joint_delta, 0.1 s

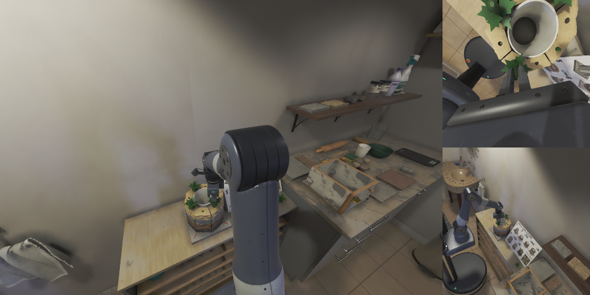R joints 6 26 97 0 57 108, 459 -39 251, 1 0 -100, 92 -40 1, 12. Torso joints 582. Base. Camera 23 117 829, 77 -34 -54, -40 -92 0

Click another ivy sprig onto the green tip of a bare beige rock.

R501505504500491499488 B500500500
